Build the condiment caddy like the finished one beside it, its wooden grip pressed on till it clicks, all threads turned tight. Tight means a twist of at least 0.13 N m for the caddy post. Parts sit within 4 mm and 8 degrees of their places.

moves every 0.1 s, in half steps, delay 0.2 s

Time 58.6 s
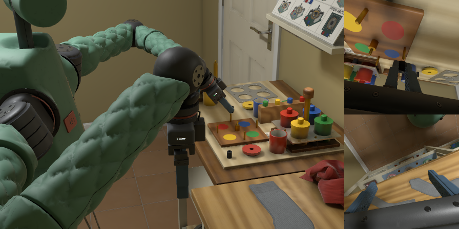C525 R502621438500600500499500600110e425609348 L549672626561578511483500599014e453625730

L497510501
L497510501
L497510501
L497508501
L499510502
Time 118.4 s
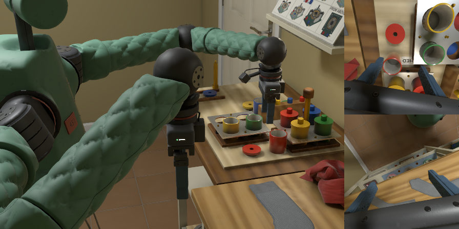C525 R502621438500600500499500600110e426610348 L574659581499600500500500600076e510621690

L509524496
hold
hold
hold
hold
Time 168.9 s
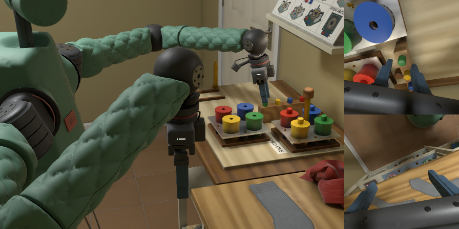C525 R502621438500600500499500600110e425608348 L581667631521598493530500595039e476628719

hold
L499496502500500500470
hold
L497498501
hold
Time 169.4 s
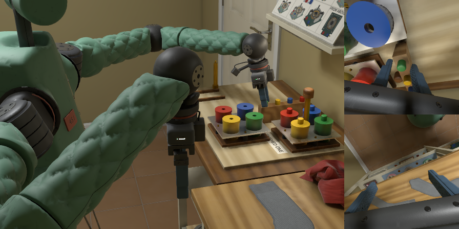C525 R502621438500600500499500600110e425608348 L581669631521598493530500595024e476627719

hold
hold
L499468502
L499438502
L497410501
L494406494
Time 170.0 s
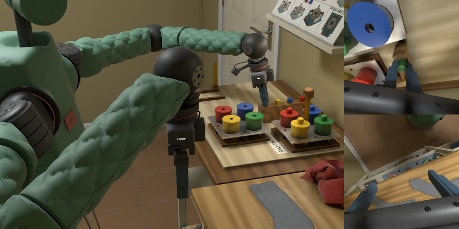C525 R502621438500600500499500600110e425608348 L581665631521598493530500595017e476626719

L483412471500502500500
L471432448e534476478
L462456428e534480478
L458472419
L454488414
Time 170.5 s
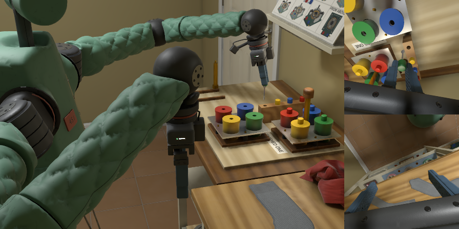C525 R502621438500600500499500600110e425608348 L577644623521598493531500595017e482619715

L454498417
L464512436500502500500
L473522456
L486522480
L495516497
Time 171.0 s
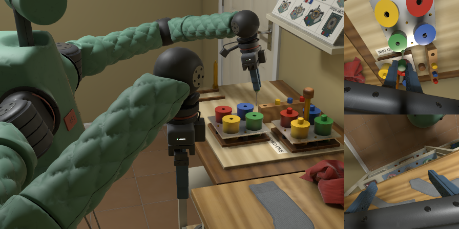C525 R502621438500600500499500600110e425608348 L566644602521598494532499595017e490620710

hold
hold
L497498501
L497498501
L499500502
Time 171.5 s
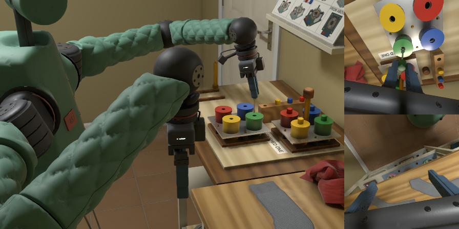C525 R502621438500600500499500600110e425608348 L565647601521598493532500595017e490621709

L501516503
L501534503
L501546503
L499544502e501514498
L497542501
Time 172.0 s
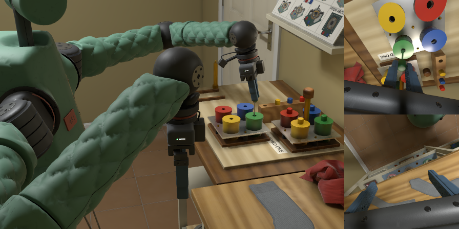C525 R502621438500600500499500600110e425608348 L566653601521598493532500595017e489624710

L497538501
L498530503
L498520503500500500514
L496510502
L497504501
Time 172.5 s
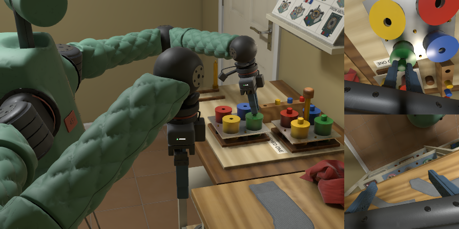C525 R502621438500600500499500600110e425609348 L566663601521598493532500595017e488627710

hold
hold
hold
L500468504498500499500
L504440509498500496500
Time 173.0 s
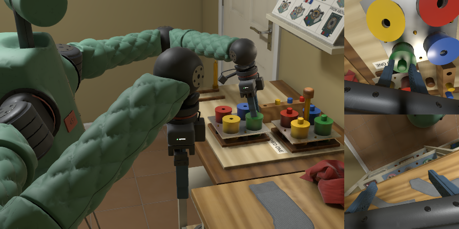C525 R502621438500600500499500600110e425609348 L566664600521598494532499595031e488628710

L520434528496500488500
L540446550494500483508
L553468567492498481500e463494527
L560486578492498481500
L563498582494498483500
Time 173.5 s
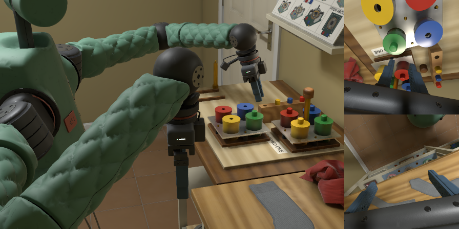C525 R502621438500600500499500600110e425608348 L574651609531595490531500595039e482624715

L562504579495500481500
L561504574493500480500
L556512571495498481500
L540526554495498485500
L520532528497500489500
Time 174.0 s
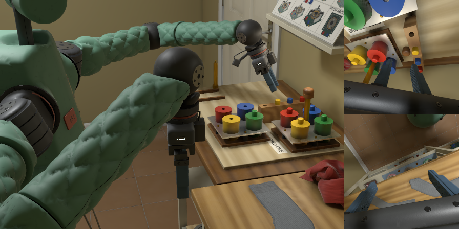C525 R502621438500600500499500600110e424608348 L590653630546588485530500595039e472626721

L507524511
hold
hold
hold
hold
hold
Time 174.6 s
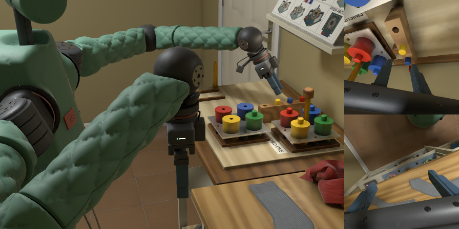C525 R502621438500600500499500600110e425608348 L593658633550585484531500595039e469628722

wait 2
L495522497e507502497
L493544496
L497546498
L498532499
L497520501
hold
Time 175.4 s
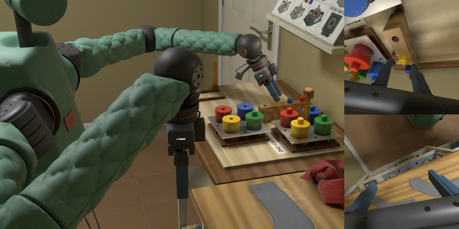C525 R502621438500600500499500600110e425608348 L593666632550585484531500595039e469630722

hold
L497496501500500500471
hold
hold
hold
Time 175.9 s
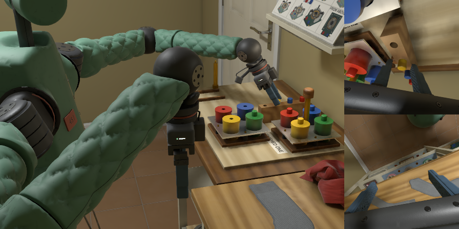C525 R502621438500600500499500600110e425608348 L592668633550585484531500595035e468631722

hold
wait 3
L499464502
L497428501
L497402498
L491398495
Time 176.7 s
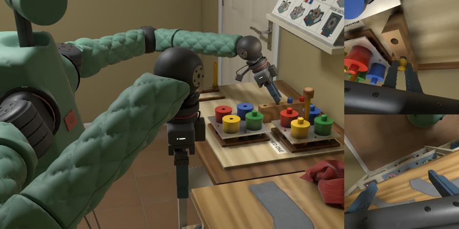C525 R502621438500600500499500600110e425608348 L593661633550585484531500595017e469629722

L475402483e516472493
L453420465e508472498
L432450450e502482501
L418478439e499492502
L414496434500502500500
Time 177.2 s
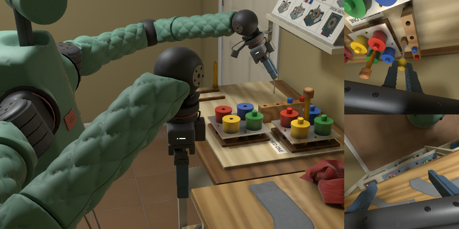C525 R502621438500600500499500600110e425608348 L586640627550585484530500595017e470623722

L414498434
L414502437499502502500
L414502434
L412504433
L416506438e521498489
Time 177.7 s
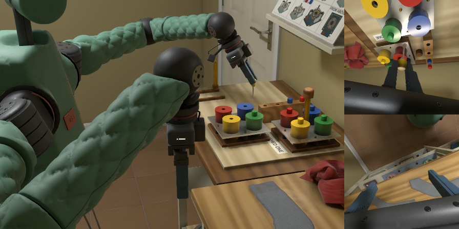C525 R502621438500600500499500600110e425608348 L561640608550585484531500595017e470621722

Re511502502 L429518448
L452528464
L472530481
L491516495
L496510502
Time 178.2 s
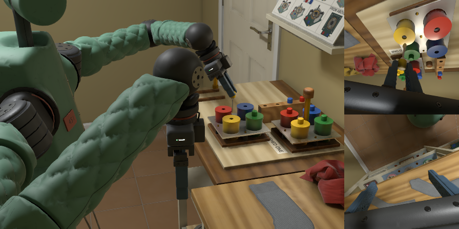C525 R502621438500600500499500600110e425608348 L546645596550585484531500595017e474623720

hold
hold
hold
L499516502e500504500
L499536502e497512501
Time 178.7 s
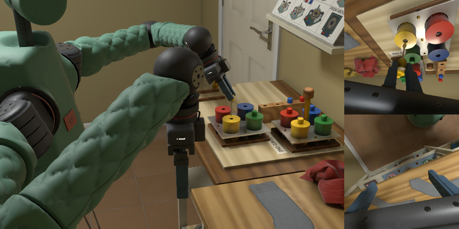C525 R502621438500600500499500600110e425608348 L546647596550585484531500595017e474624720

L498546503e495518501
L498546503
L497544501
L497540501
L497532501
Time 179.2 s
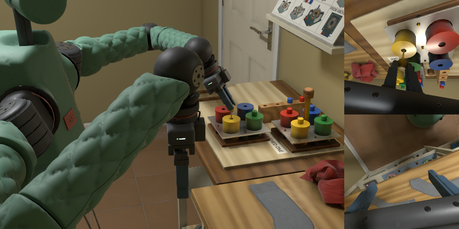C525 R502621438500600500499500600110e425608348 L546658596550585484532500595017e472628721

L499520502500500500514
L499510502
hold
hold
hold
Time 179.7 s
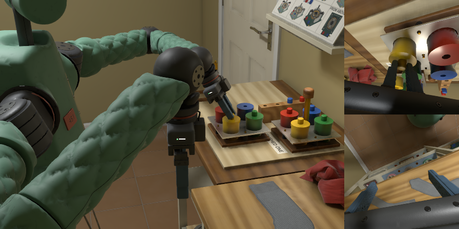C525 R502621438500600500499500600110e425608348 L546664596549585484532500595031e471630721

hold
L498464503
L505432508499496497500
L531432523499492495500
L561450542499488495508e501482503
L583474557499486495500e498490503
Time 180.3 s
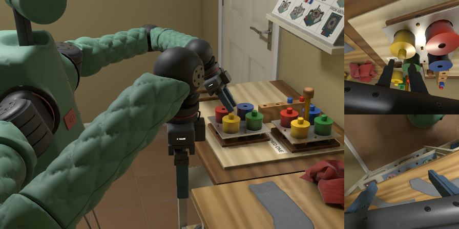C525 R502621438500600500499500600110e425608348 L549653598551584485529500596031e472627721

L588490562499484495500e499500502
L592500565497484493500e501508498
L592500565498486492500e506504494
L590500564500486493500
L590498564500484493500
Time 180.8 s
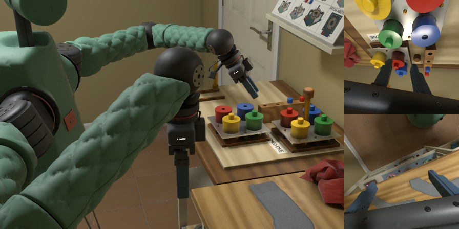C525 R502621438500600500499500600110e425608348 L573651614557582491516500599039e471626722

L592500565500484493500
L593500563500486493500
L591500562500486493500
L587506561500486493500e526506483
L560524543501488494500
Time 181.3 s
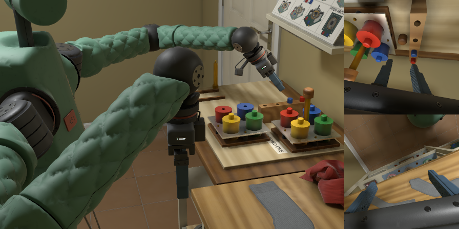C525 R502621438500600500499500600110e425608348 L598651630562579498503500600039e475628719

L534538525500490496500
L511530509
L500510504
L497498501501500498500
hold
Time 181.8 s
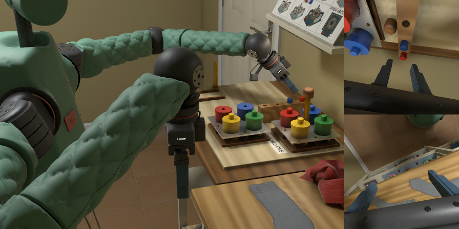C525 R502621438500600500499500600110e425608348 L607658637564577502496500600039e477630718

hold
L489520498
L481540496
L486546496
L494538499
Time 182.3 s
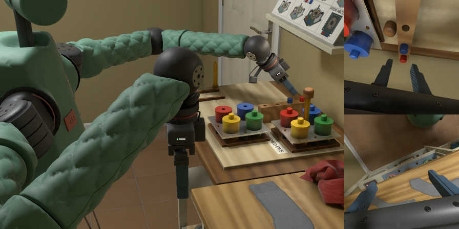C525 R502621438500600500499500600110e425608348 L605662636564576503496500600039e476632718

L497522501
hold
hold
L497496501500500500470
hold
L500498500
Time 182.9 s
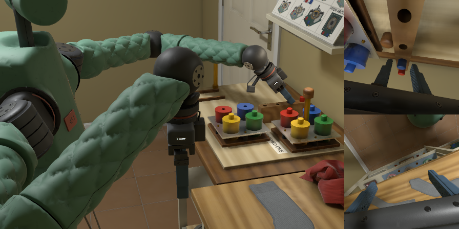C525 R502621438500600500499500600110e425608348 L604668636564576503496500600039e475634718

hold
hold
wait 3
L497464501e509486496
L495426501e511470497
L489398498
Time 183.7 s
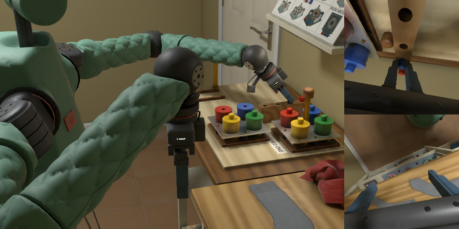C525 R502621438500600500499500600110e425608348 L605667635564576503496500600017e475634718

L476396493
L446416481
L415442475500502500500
L397468469e471486517
L391480467e467488520
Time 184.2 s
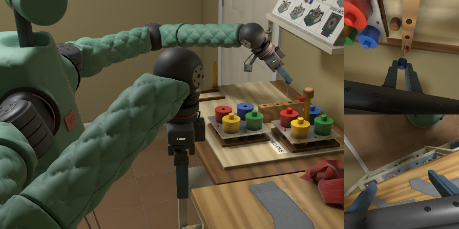C525 R502621438500600500499500600110e425608348 L597645633564576503496500600017e473625721

L389492464e468494518
L393500464e472496516
L408512470
L426522476499502502500
L457524486
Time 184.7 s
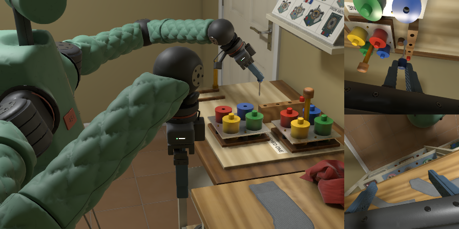C525 R502621438500600500499500600110e425608348 L569641623565576502497500600017e464623726

L481522496
hold
L499502502
hold
hold
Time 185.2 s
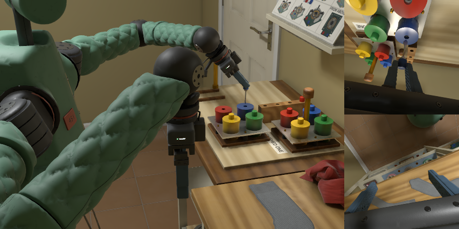C525 R502621438500600500499500600110e425608348 L562646621564577501498500600017e462624726

L499516502
L499536502
L499548502
L499546502
L499542502
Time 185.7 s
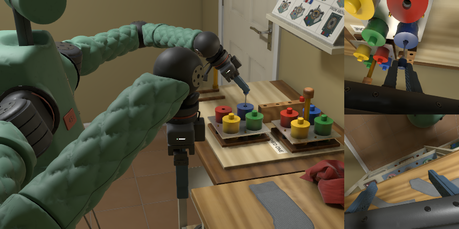C525 R502621438500600500499500600110e425608348 L562653621564577501498500600017e461626727

L497538501
L497532501
L497522501500500500514
hold
L499502502
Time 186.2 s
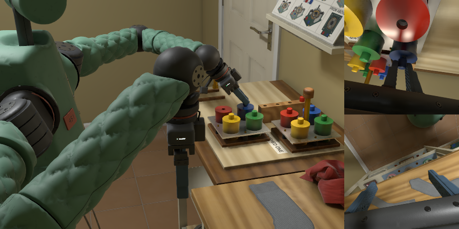C525 R502621438500600500499500600110e425608348 L562663621564577501498500600017e460630727

hold
hold
hold
L502464501501500498500e510488499
L510434503500502496500e510480499
L539430512500504493500e514482497
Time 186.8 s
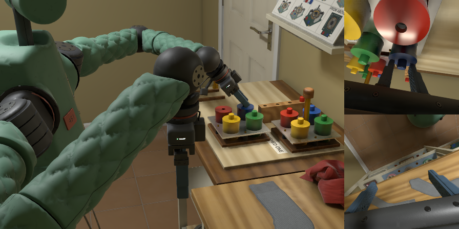C525 R502621438500600500499500600110e425608348 L562663621564577501498500600031e460629727

L570448523501506491508e517492494
L592474530499508490500e523500488
L600490532499508490500
L600498535499508490500
L599500534499508490500
